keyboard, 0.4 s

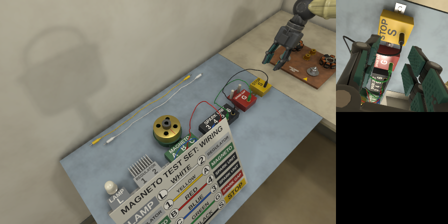R 408 696 752, -31 92 -24, 62 0 -79, 44. Camera 1626, -5 81 59, 100 7 0

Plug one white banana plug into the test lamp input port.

> a90 r27 s14 k5 e20 l6
